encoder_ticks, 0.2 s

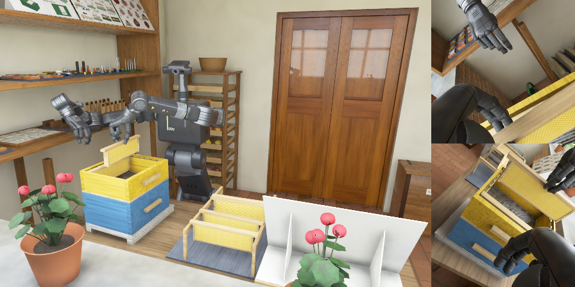R joints 75 51 -41 74 104 -105 -57, 478 -330 360, 0 0 -100, 9 100 0, 27, tips 15 25 124, 24 68 126, 6 68 126, -10 40 66, -21 39 60. L joints 102 10 -80 55 118 -76 -40, 534 -54 406, 0 -4 -100, -4 100 -4, 16, tips 15 -31 124, 23 -62 125, 7 -62 125, -10 -43 56, -22 -42 51. Torso joints 382. Base. Camera 1663 798 785, -91 -32 -27, -34 94 1
2901,2634,1584,2896,3236,848,1399,27,15,25,124,24,68,126,6,68,126,-10,40,66,-21,39,60,3204,2159,1141,2675,3392,1183,1590,16,15,-31,124,23,-62,125,7,-62,125,-10,-43,56,-22,-42,51,382,0,0,2048

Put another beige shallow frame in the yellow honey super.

2900,2633,1584,2898,3236,850,1402,27,15,25,124,24,68,126,6,68,126,-10,40,65,-21,39,60,3188,2086,1135,2591,3409,1174,1506,1,18,-58,113,21,-48,120,5,-49,119,-10,-43,56,-22,-42,51,383,0,0,2048
